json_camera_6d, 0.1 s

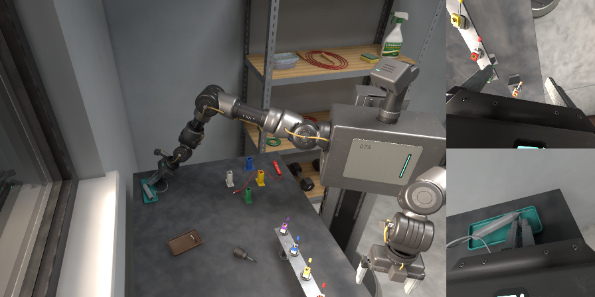R -333 153 1429, -74 63 23, -23 -56 79, 8. L 423 356 816, 1 81 58, 97 14 -20, 110. Base. Camera 975, -1 -81 -58
{"right": {"position": [-0.333, 0.153, 1.429], "rotation": [-0.633, -0.534, -0.560, -0.228, -0.563, 0.795], "gripper": 0.008}, "left": {"position": [0.423, 0.356, 0.816], "rotation": [0.241, -0.566, 0.788, 0.970, 0.136, -0.200], "gripper": 0.110}, "base": [0.000, 0.000, 0.000]}

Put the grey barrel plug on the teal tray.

{"right": {"position": [-0.334, 0.154, 1.429], "rotation": [-0.632, -0.535, -0.561, -0.227, -0.564, 0.794], "gripper": 0.000}, "left": {"position": [0.423, 0.356, 0.816], "rotation": [0.241, -0.566, 0.788, 0.970, 0.136, -0.200], "gripper": 0.110}, "base": [0.000, 0.000, 0.000]}
